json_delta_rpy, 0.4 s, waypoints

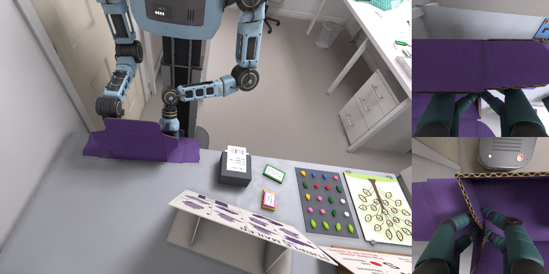R 380 -184 799, 2 0 -100, -5 100 0, 0, tips 18 -6 130, 19 7 131, -19 8 128, -19 -5 129. L 367 9 805, 49 3 -87, -6 100 0, 0, tips 18 5 130, 19 -6 129, -19 -8 130, -19 6 131. Base. Camera 860 129 1582, -59 4 -81, -8 99 10

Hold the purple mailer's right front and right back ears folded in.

{"right": {"position": {"x": -3.4, "y": -0.1, "z": -12.1}, "rotation": {"roll": 0.0, "pitch": 1.3, "yaw": 0.2}, "thumb": {"thumb_x": 1.0, "thumb_y": 19.6, "thumb_z": -11.7}, "index": {"index_x": 0.0, "index_y": -30.9, "index_z": -20.9}, "middle": {"middle_x": 0.0, "middle_y": -26.7, "middle_z": -16.7}, "ring": {"ring_x": 0.0, "ring_y": 28.8, "ring_z": -18.8}}, "left": {"position": {"x": 0.4, "y": 1.6, "z": 19.4}, "rotation": {"roll": -0.1, "pitch": 2.2, "yaw": 0.0}, "grip": 0.03, "thumb": {"thumb_x": 0.0, "thumb_y": 5.9, "thumb_z": 0.2}, "index": {"index_x": 0.0, "index_y": -4.9, "index_z": 0.5}, "middle": {"middle_x": 0.0, "middle_y": -5.5, "middle_z": -0.4}, "ring": {"ring_x": 0.0, "ring_y": 5.4, "ring_z": 0.1}}}
